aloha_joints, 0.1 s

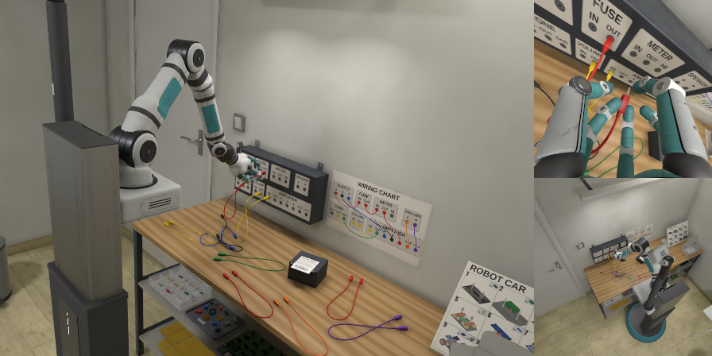R joints -18 38 116 43 -28 85, 689 119 1050, 76 -10 -64, -32 -92 -24, 40, tips 0 -36 147, 35 -11 147, 21 29 147, 3 11 145, -4 -10 144. Torso joints 837. Base. Camera -544 -1134 1688, 68 65 -34, 71 -70 9
[-0.313, 0.659, 2.029, 0.758, -0.491, 1.489, 0.25, 0.000, -0.036, 0.147, 0.035, -0.011, 0.147, 0.021, 0.029, 0.147, 0.003, 0.011, 0.145, -0.004, -0.010, 0.144, 0.837, 0.000, 0.000, 0.000]

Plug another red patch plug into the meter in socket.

[-0.287, 0.714, 1.922, 0.746, -0.441, 1.454, 0.16, 0.000, -0.036, 0.147, 0.035, -0.012, 0.147, 0.021, 0.029, 0.147, 0.000, -0.003, 0.140, 0.002, 0.004, 0.138, 0.837, 0.000, 0.000, 0.000]
